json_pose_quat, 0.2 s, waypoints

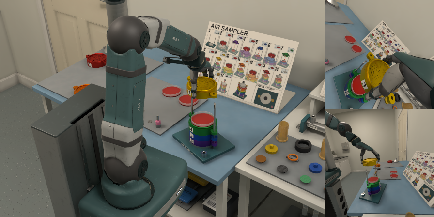R 4 493 253, 0 0 -100, -8 100 0, 96, tips 14 -5 124, 22 111 121, 4 111 122. Base. Camera 684 -674 1085, -49 67 -56, 83 56 -6
{"arm": {"position": [0.004, 0.493, 0.253], "rotation": [0.001, 0.040, -0.999, 0.002], "gripper": 0.096, "thumb": [0.014, -0.005, 0.124], "index": [0.022, 0.111, 0.121], "middle": [0.004, 0.111, 0.122]}, "base": [0.000, 0.000, 0.000]}

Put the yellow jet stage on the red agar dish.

{"arm": {"position": [0.005, 0.493, 0.248], "rotation": [-0.001, 0.040, -0.999, 0.011], "gripper": 0.086, "thumb": [0.014, 0.028, 0.124], "index": [0.020, 0.084, 0.126], "middle": [0.004, 0.097, 0.124]}}
